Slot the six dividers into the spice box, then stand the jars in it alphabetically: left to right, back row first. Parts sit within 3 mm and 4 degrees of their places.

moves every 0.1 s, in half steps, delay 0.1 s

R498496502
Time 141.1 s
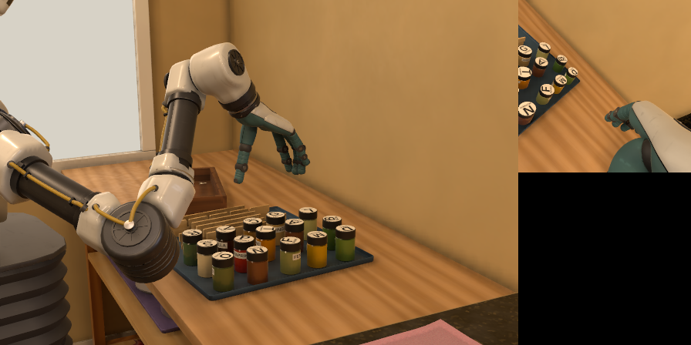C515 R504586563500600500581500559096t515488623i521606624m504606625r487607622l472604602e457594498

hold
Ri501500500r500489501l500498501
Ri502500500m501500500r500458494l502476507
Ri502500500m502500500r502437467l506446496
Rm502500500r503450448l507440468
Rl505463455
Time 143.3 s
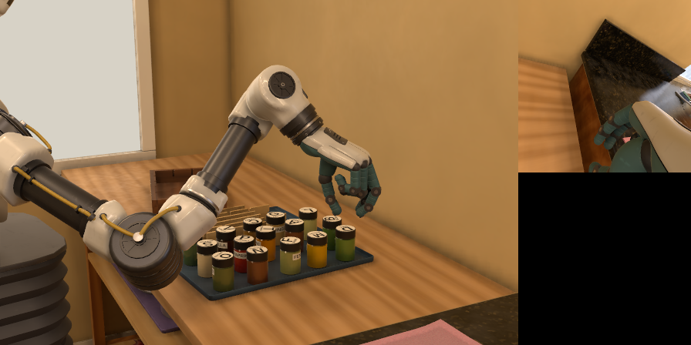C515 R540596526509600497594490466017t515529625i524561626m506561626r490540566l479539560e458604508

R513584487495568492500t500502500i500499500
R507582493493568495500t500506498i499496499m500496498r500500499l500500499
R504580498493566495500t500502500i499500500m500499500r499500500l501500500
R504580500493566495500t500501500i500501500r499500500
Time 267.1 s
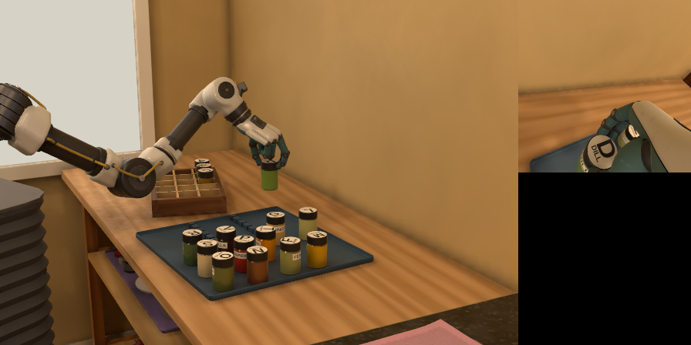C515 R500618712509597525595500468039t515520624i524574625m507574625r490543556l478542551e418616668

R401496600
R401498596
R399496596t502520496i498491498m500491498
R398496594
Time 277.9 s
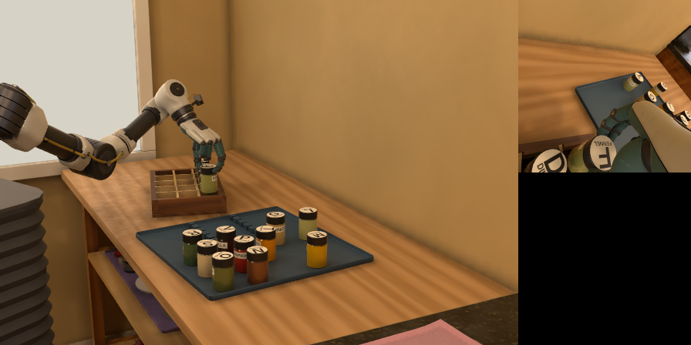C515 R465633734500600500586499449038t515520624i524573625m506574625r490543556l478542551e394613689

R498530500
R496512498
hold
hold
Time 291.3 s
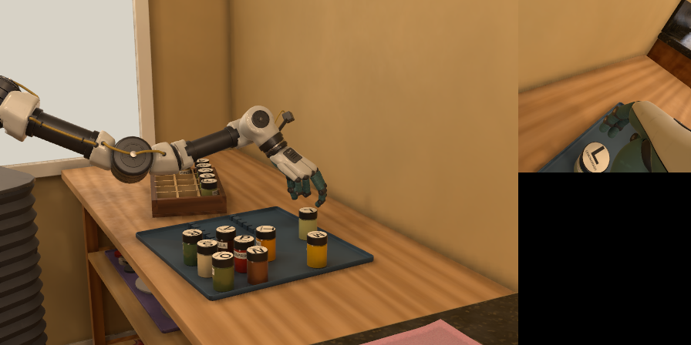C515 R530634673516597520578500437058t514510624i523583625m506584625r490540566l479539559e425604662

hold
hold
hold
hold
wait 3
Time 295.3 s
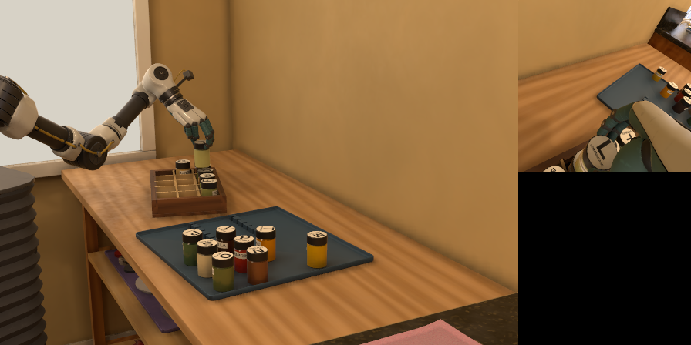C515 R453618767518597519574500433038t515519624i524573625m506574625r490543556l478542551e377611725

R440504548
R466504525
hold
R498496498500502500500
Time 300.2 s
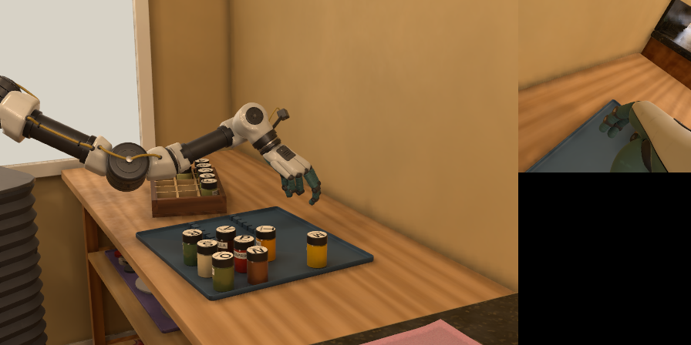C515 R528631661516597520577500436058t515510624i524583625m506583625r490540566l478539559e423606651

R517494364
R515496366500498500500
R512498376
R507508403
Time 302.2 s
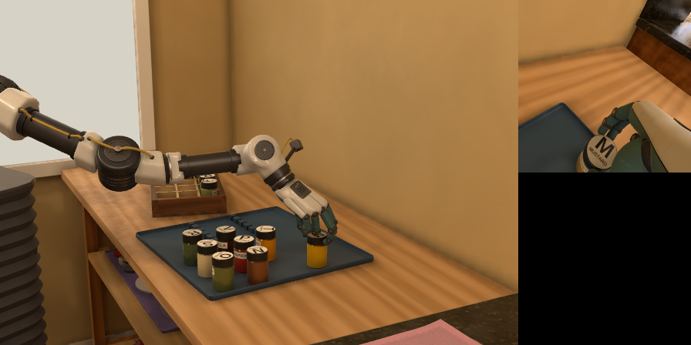C515 R532641630516597520578500437041t515518624i524574626m506575625r490541565l478539559e423599635

Rt500510498i499496499m500496499r500499500
R494496499t501524495i499490498m500490497r500500497l501501498
Rt503534489i498484496m499485494
R494492499t503531490i499485496m499486495r500500497l501501497
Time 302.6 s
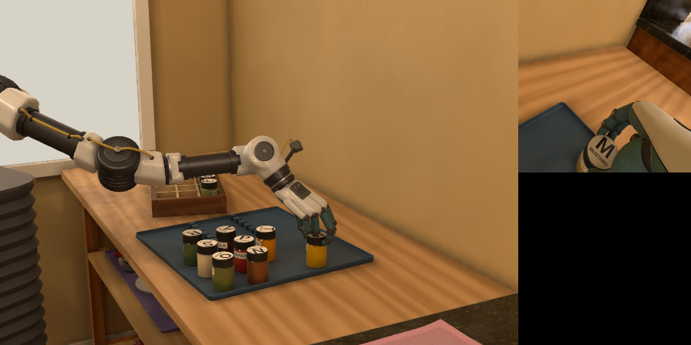C515 R532641630516597520578500437038t515520624i524573625m506574625r490540563l479540558e423599635

R494470501t502530491i498484496m500485495r500500497
R491444507t502527493i499485497m500485496l500500498
R483418530500498498500t502524493i499487497m500487496r500500497l500500498
R471410559t502521495i499489498m500489497l500500498
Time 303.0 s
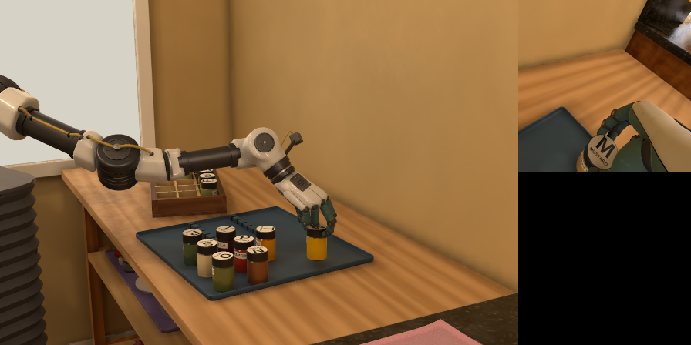C515 R532633632516597520578500437038t515520624i524573625m506574625r490540560l479540555e422597631

R460416588500496500500t501516497i499491499m500491498r500501497l500501498
R454436609t501514497i499493499m500493498l500501498
R449458621500496500500t501513498r500501498l500501498
R448470626t501512498i499494499m499494499r500501498l500501498
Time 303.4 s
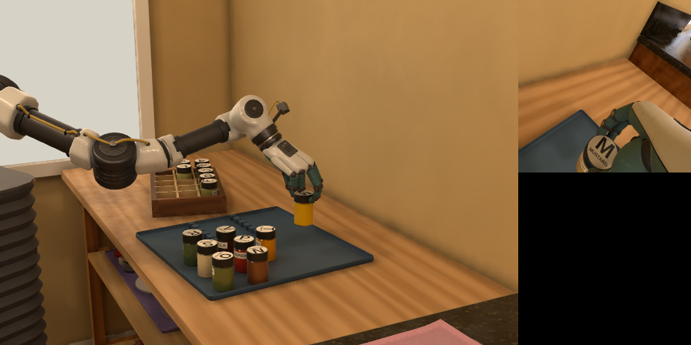C515 R524620652516597520579499439039t515519624i524573626m507574625r490541558l478541552e422598631

R446480628502496502500
R446486628502496502500t502514497m500493498r500501499
R444490630t502515497i499493499r499501499
R444492626500496500500t501516497m500492498
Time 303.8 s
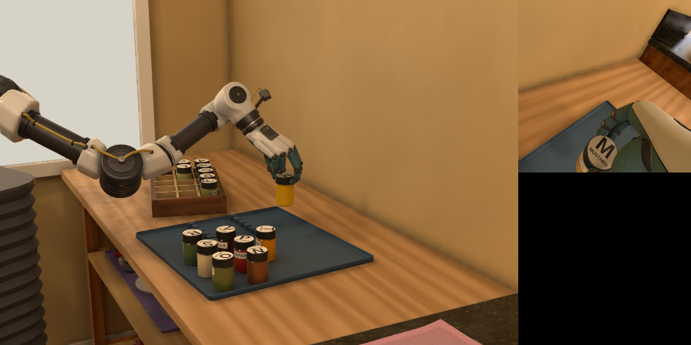C515 R513618678516597521580500440039t516519624i524573626m506574625r490542556l478542551e422608648

R442494624t501518496i499491498
R439496622500496500500
R437496623500496500500
R437496621500496500500m500491497
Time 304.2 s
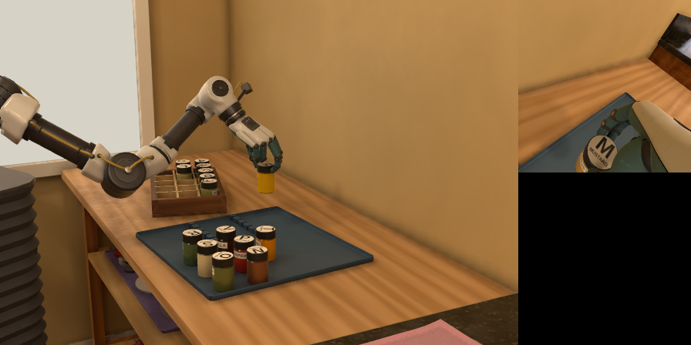C515 R502618703515597521582500442039t515520624i524573625m506574625r489543556l478542551e417616671

R435496621500496500500
R433496619
R431496619500496500500
R431496617t502519496
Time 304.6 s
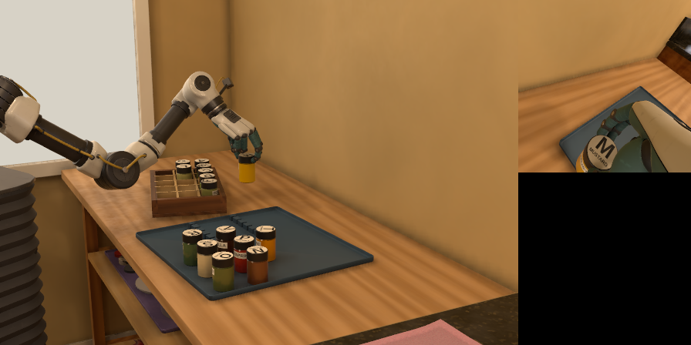C515 R489618728515597521583500444039t515520624i524573625m506574625r489543556l478542551e407618694

R429496615500496500500
R427496615502496500500
R425496616
R422496614500496500500
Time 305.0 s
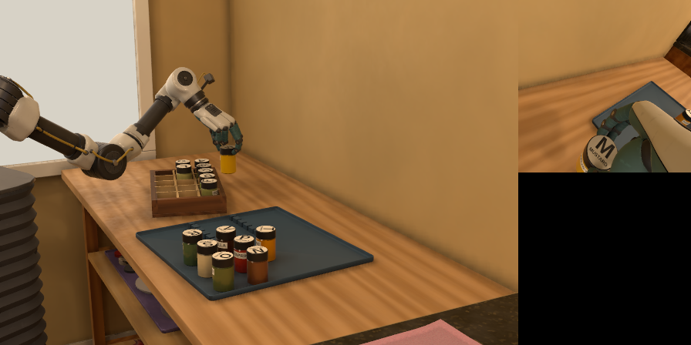C515 R473618754514597522584500446039t516520624i524573625m506574625r489543556l478542551e394615711

R420496612500496500500
R420498612
R420496612502496500500
R424496608
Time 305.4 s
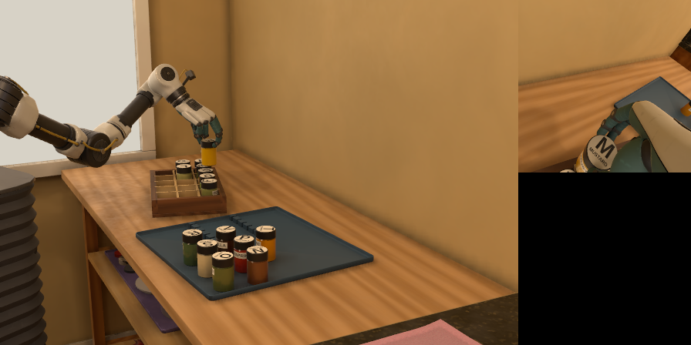C515 R459618774514597522585500448039t516520624i524573625m506574625r489543556l478542551e382608724

R436496588
R450496567500498500500
R471494535
hold
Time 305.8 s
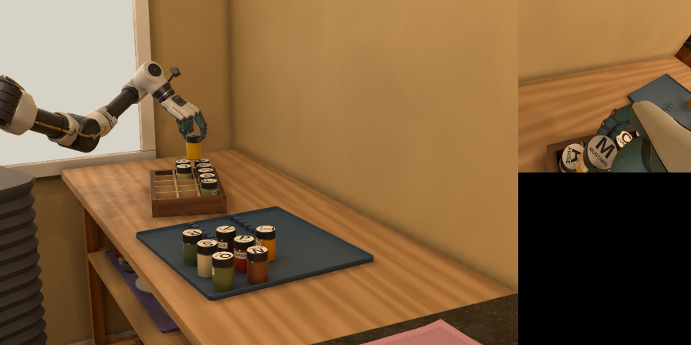C515 R449618789514597522586499449039t516520624i524573625m506574625r489543556l478542551e376601731

hold
R498496498
hold
B498503495
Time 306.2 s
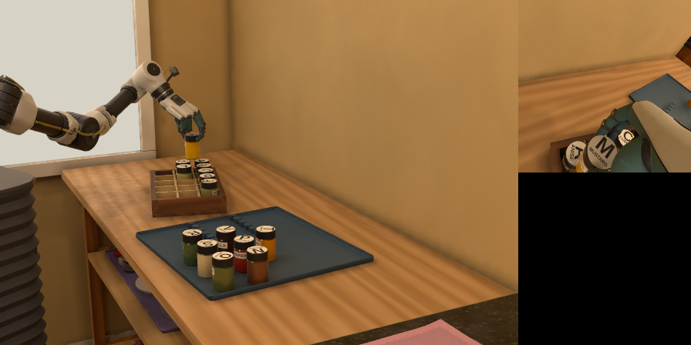C515 R449618789513597522586500449039t516520624i524573625m506574625r489543556l478542551e376601731

B492512482
B485524464
B480534450
B478538445
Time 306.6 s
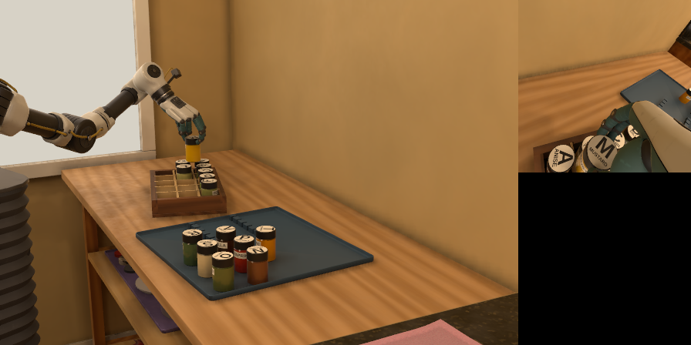C515 R449618776515597521581500442039t516520624i524573625m506574625r489543556l478542551e370602726

B479536448
B484527460
B492514479
hold
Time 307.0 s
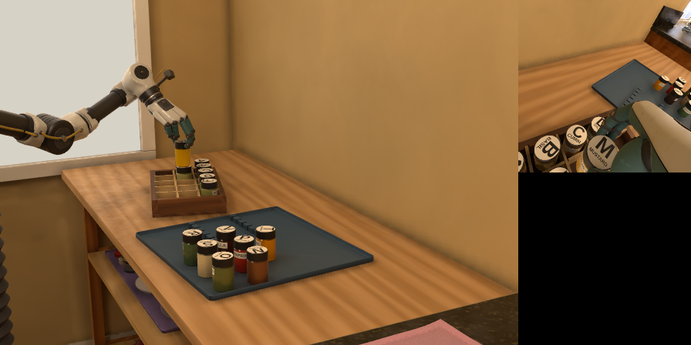C515 R444617762518597519574499433039t516520624i524573625m506574625r489543556l478542551e362601720

hold
hold
hold
hold
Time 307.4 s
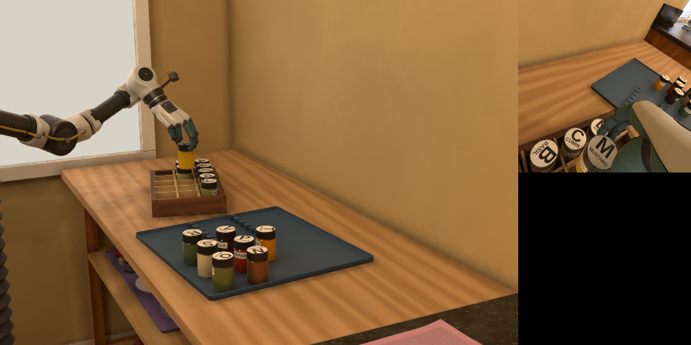C515 R447618761517597519574500433039t516520624i524573625m506574625r489543556l478542551e363601720

hold
hold
hold
hold
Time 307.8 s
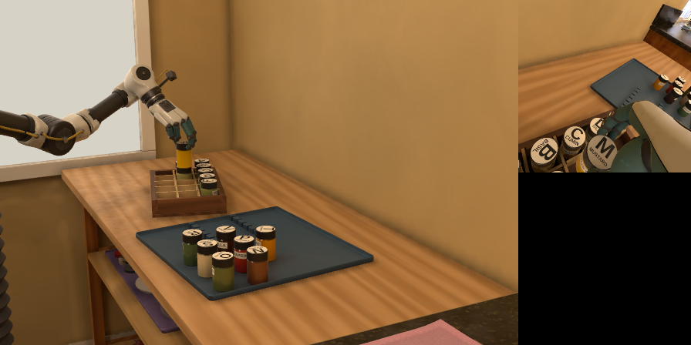C515 R446618762518597519574500433039t516520624i524573625m506574625r489543556l478542551e362601720

hold
R496526496
R495560494
R497588494
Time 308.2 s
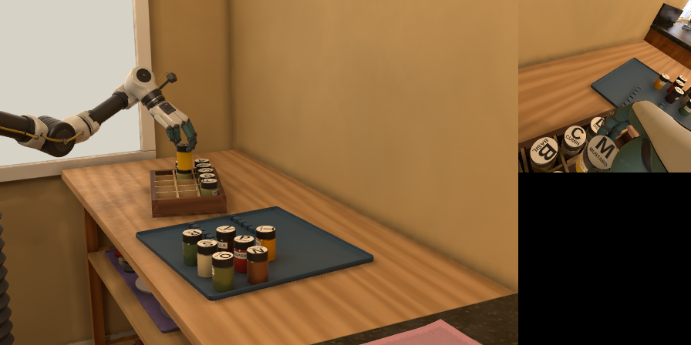C515 R446624761517597519574500433039t516520624i524573625m506574625r489543556l478542551e361605719

R500584498
R498568500
R496544500
R496518500
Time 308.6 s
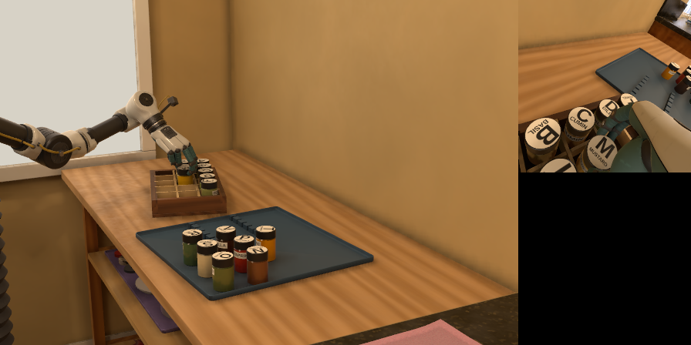C515 R446639761518597519574500433039t516520624i524573625m506574625r489543556l478542551e360610716

hold
R498498498
hold
hold
R496498500500498500500t500510498i499495499m500496499
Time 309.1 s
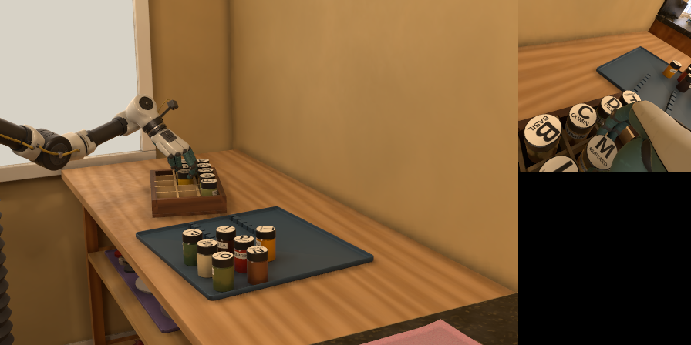C515 R446640761518597519574500433039t516520624i524573625m506574625r489543556l478542551e360610716

Rt499500500i500499500m500500501
Rt500498500i500502500m500502500
R496492498t500496500i500504500m500504500
R498472496t500491500i500510500m500509500r500499502l500499501
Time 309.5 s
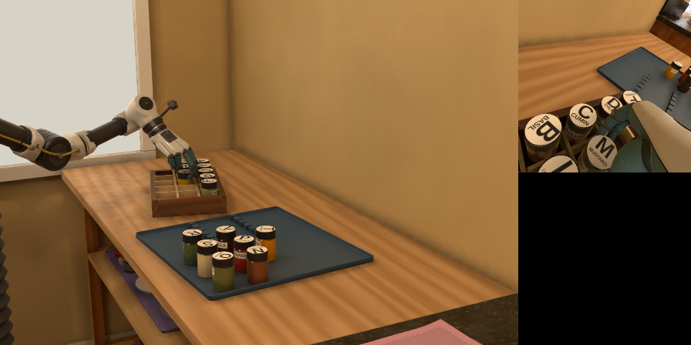C515 R446639761517597519575500433046t516516624i524577626m506577625r489543556l478542551e360611716

R501450490r500498506l501498505
R511448463t499495500i500505500m500504500r500499504l500499503
R521462430t499499500r500500503l501499505
R533480398r500499505l501499504
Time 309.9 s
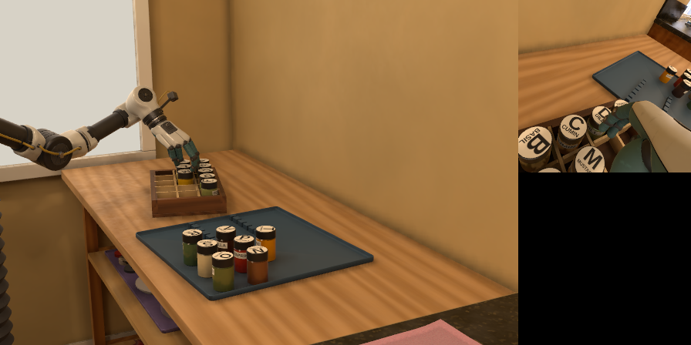C515 R448632754517597519575500433059t515509624i524583626m507583626r490541560l478540555e361612714

R539490382t500501500
R542496373l500499502
R542496373500502500500r500500502l500500501
R540496374
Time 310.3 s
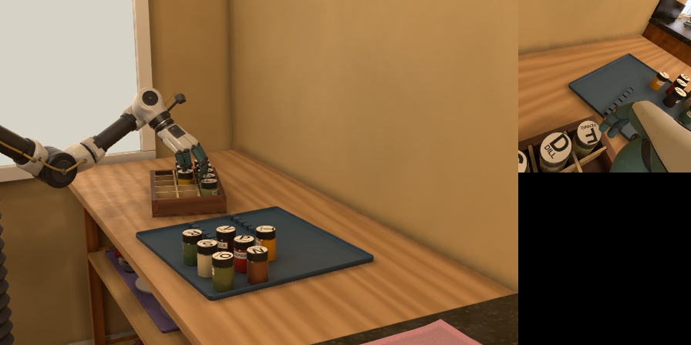C515 R457631729517597520574500433058t515510624i524583626m507583626r490540565l478539559e368621700

R538496376
R540494376
R542496373498502500500
R540496374
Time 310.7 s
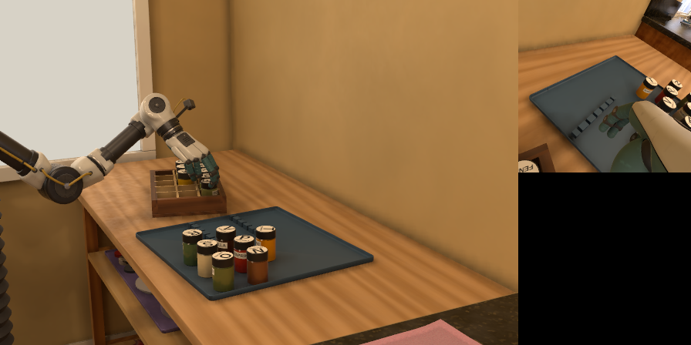C515 R466631703517597519574500433058t515510624i524583626m507583626r490540566l478539559e376626680

R540496374
R540494374500502498500
R542496373
R540496376
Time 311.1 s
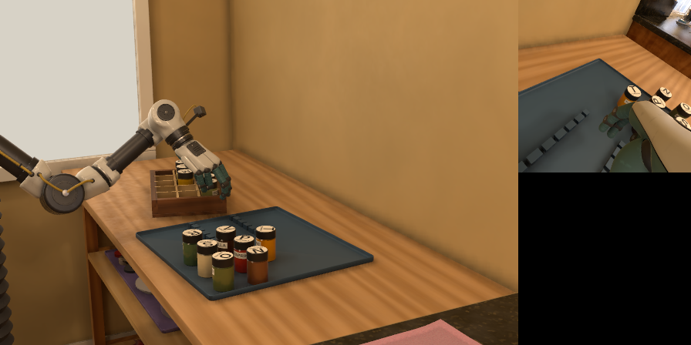C515 R475631678518597519573500432058t515510624i524583626m507583626r490540566l478539559e383624657

R540496374500502500500
R540494374
R540494376
R540496376
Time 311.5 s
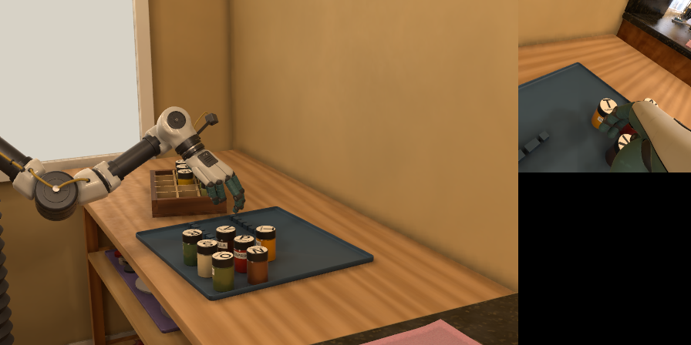C515 R483631652518597519573500431058t515510624i524583626m507583626r490540566l478539559e386617634

R540496374
R540494374500502498500
R540494374
R538496376
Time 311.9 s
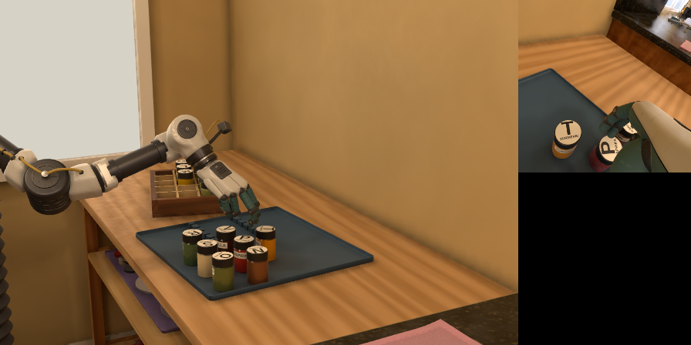C515 R492631626518597519572500431058t515510624i524583626m507583626r490540566l478539559e387606621

R535498386
R526508413
R517518444498502500500
R506514475
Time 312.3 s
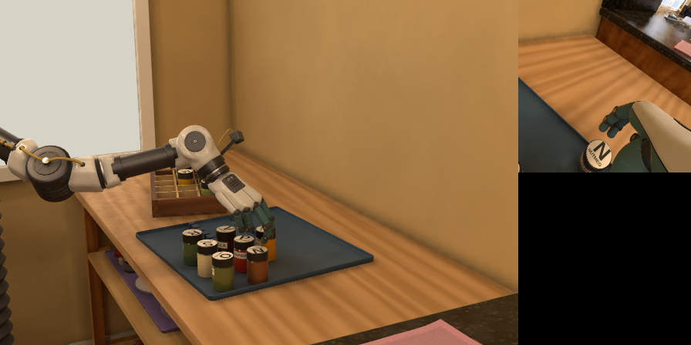C515 R499633607518597519572500431058t515510624i524583626m507583626r490540566l478539559e391600622

R499504494
hold
hold
hold
R494520505t500512500i500488500m500489500
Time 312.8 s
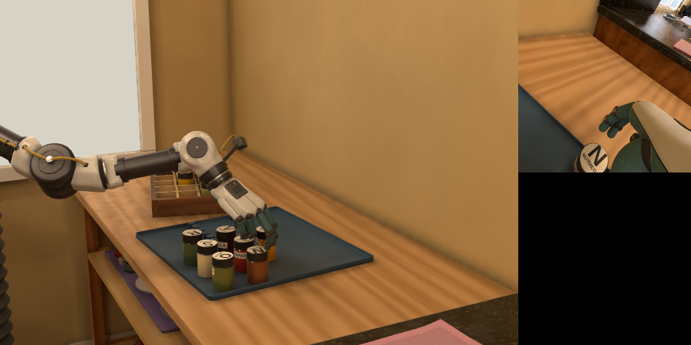C515 R499634607518597518572500430058t515510624i524583626m507583626r490540566l478539559e392600624

R495540507t500508499i499496499m500496499r500500499
R494540505t500503500i500497500m500496500r500501500
R496518500t500503500i500496500m500495500
R494506501t500507499m500495499
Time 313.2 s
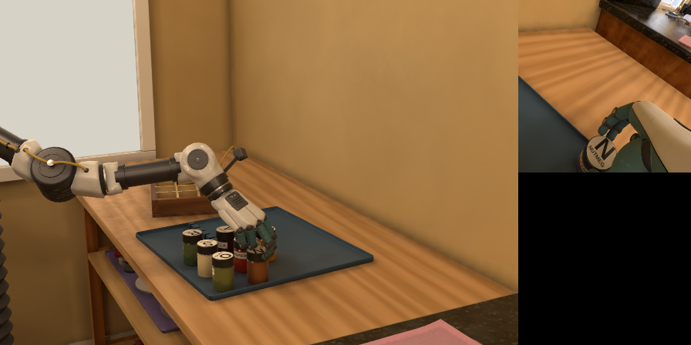C515 R499641607518597518572500430044t515517624i524577626m507576625r490540566l478539559e391603625

Rt502522495i499489498m499490497r500500497l501500498
Rt503533490i498485496m499485495
R496496500t503533490i498484496m499484495r500500497l501500497
Ri498483496m500483495r500500497
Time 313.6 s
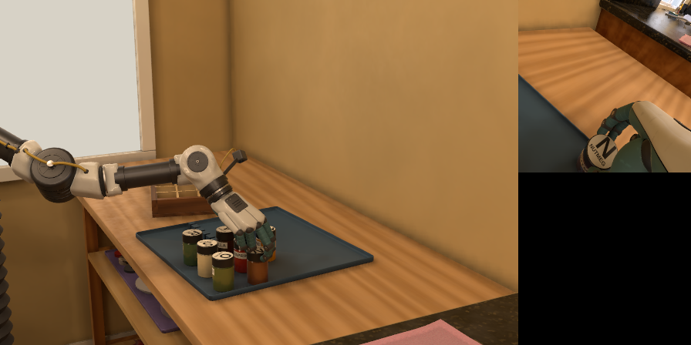C515 R499641607518597518572500430038t516521624i524574625m506574625r490540563l479539557e391603625

R496492500t502531490m500484495l501500498
R494472501t501528492i498485497m500486496r500500497l500500498
R494444501t501524494i499488498m500488497l500500498
R494410499t501521495i499489498m500490497r500501497l500500498
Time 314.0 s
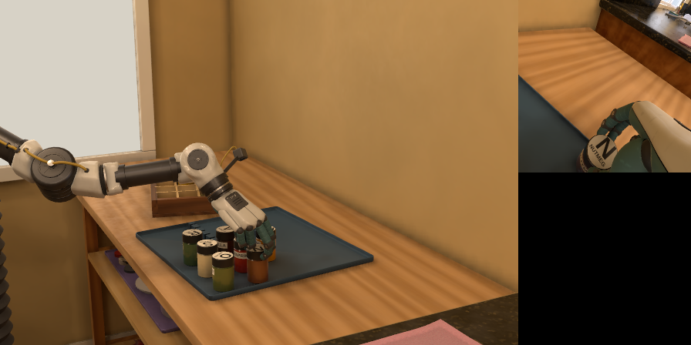C515 R499635607518597518572500430038t515520624i524573625m506574625r490540560l479539554e391602624

R492394505t501517496i499491498m500491498r500501497l500501498
R486402523t501514497i499493498m500493498l500501498
R477432550t500513498i499494499m500494499r500501498
R466462582m500493498l500501499
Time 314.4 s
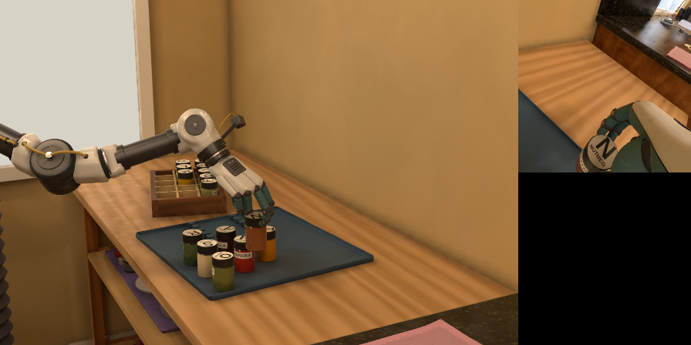C515 R497620612518597518572500430039t515520624i524574625m506574625r490541557l478540552e392598622

R458480606502498500500t501518496i499491498m500491497r500501499
R450492625t501519496m500490497r500501499l500501499
R450494627
R450496627t502520496
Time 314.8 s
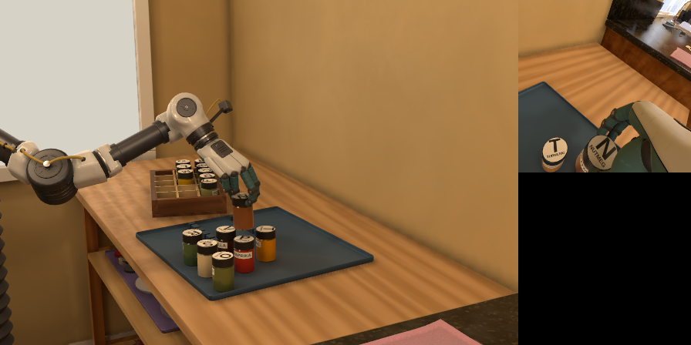C515 R489618635518597519572500431038t515520624i524573625m506574625r490542556l478542551e390605624

R450496629
R452496627500498500500
R452496629
R452496627
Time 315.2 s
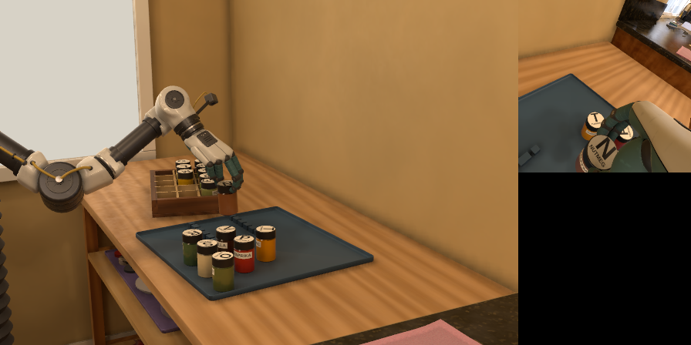C515 R480618660518597518572499431038t515520624i524573625m506574625r490542556l478542551e389615642

R450496629
R452496627
R452496627500498500500
R452496627
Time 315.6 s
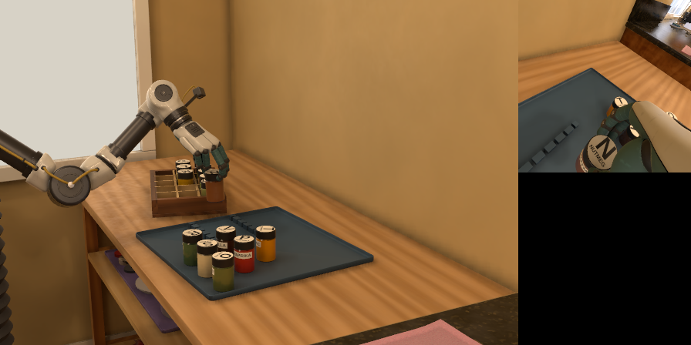C515 R469618690518597519573499432038t515520624i524573625m506574625r490542556l478542551e385621668

R452496625t501518496i498491499m500491498
R452496625
R452496625
R452496625502498500500
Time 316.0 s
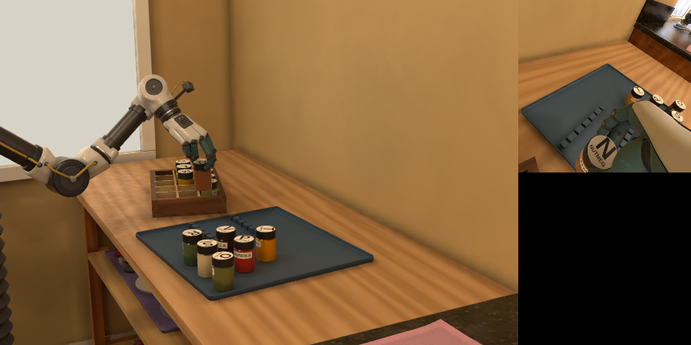C515 R460618715518597518573499432039t515520624i524574626m506574625r490542556l478542551e376620691

R452496625t501517496i499492498m500492498
R452496625t501516497
R453496619500498500500t501515497
R461500598t501516497
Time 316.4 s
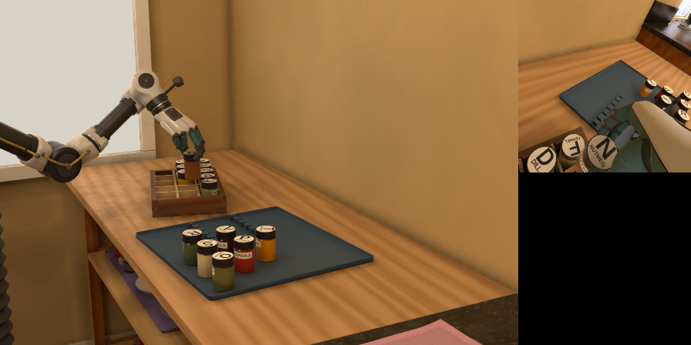C515 R452618737518597519574500432039t515520624i524574625m506574625r490542556l478542551e367614708

R471504571t501517497
R484504538t501518496i499491499
hold
R498496500
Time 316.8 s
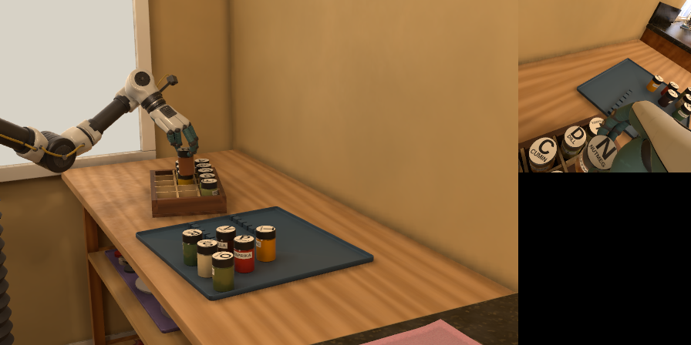C515 R448619747518597519574500433039t515520624i524574626m506574625r490542556l478542551e363611713

hold
Rt501516497i499492498
Rt500515497m501493498
Rt500514497i499493498
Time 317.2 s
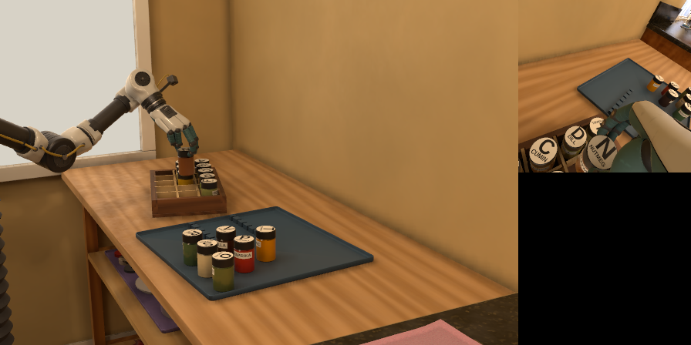C515 R448619747518596519574500433039t515520624i524573625m506574625r490542556l478542551e364611713

R500496498
Rt501516497i499492499m500492498
Rt502518496i499491499m500491498
Rt502520495
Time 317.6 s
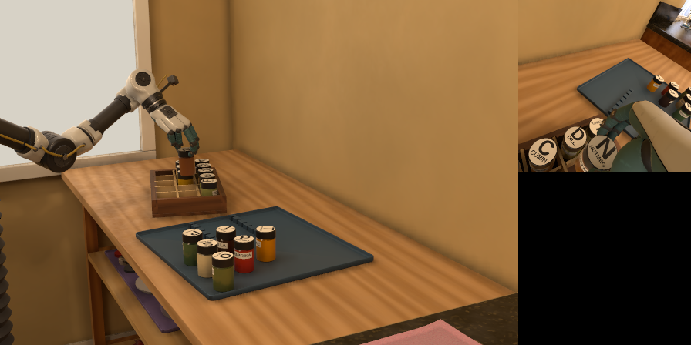C515 R449619746518597519574500433039t514520624i524573625m507574625r490542556l478542551e364611713

Rt502519496
Rt502517496
R496512498t501515497i498492498m500492498
R494540497498500500500
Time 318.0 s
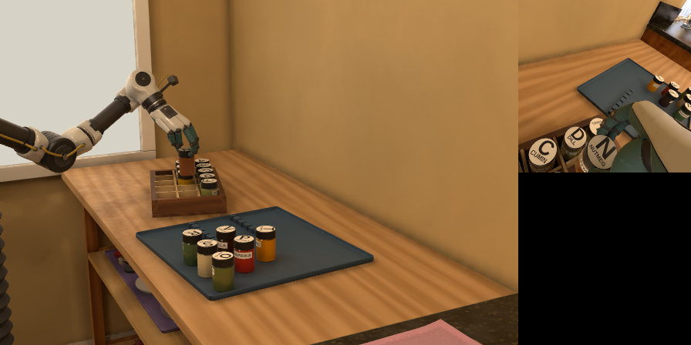C515 R449620746518596519574500433039t515520624i524574626m507574626r490542556l478542551e364612713

R494568497498500502500t501514497
R496580498t501515497
R498574500t501517497m500491498
R496554500t502518496i499491498m500491497
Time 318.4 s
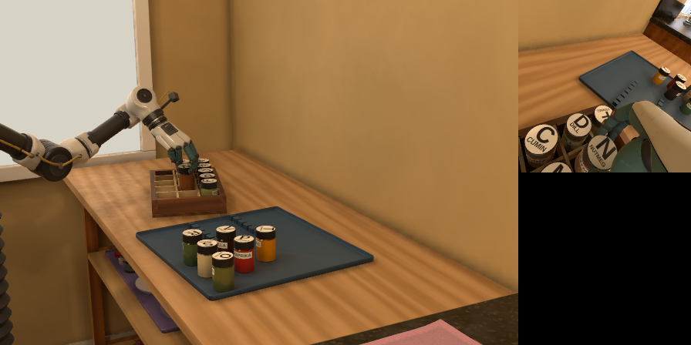C515 R448636746516597519574500433039t515520624i524573625m507574626r490542556l478542551e361618709

R496528500
hold
hold
R498500500t501515497i499493499m500493498
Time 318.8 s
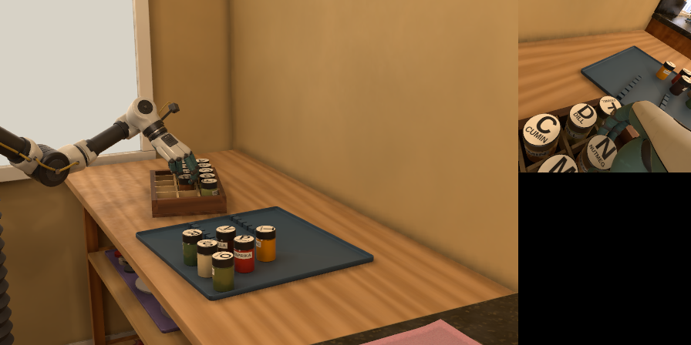C515 R448639746517597519574500433039t516520624i524573625m507574625r490542556l478542551e360619709

R498500500500498500500t500505500i500498500m500498500
R498498500t500499500i500501500m500501500
R496492498t500497500i500503500m500503500
R498472496t500495500i500505500m500505500
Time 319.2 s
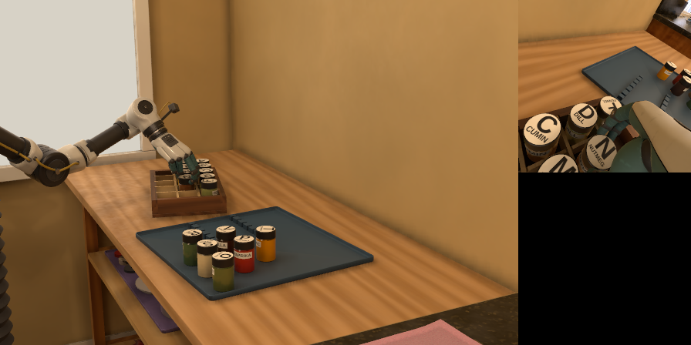C515 R448639746517597519575500433043t516517625i524575625m507575625r490542556l478542551e360619709

R499452488t499491500i499509500m500509500r500500503l500499504
R506448461498500500500t499493500i499507500m500507500r500499504l500499503
R515462428496502502500t499497500i500504500m500504500r500498507l501498505
R524480397496504504500r500499504l500499502
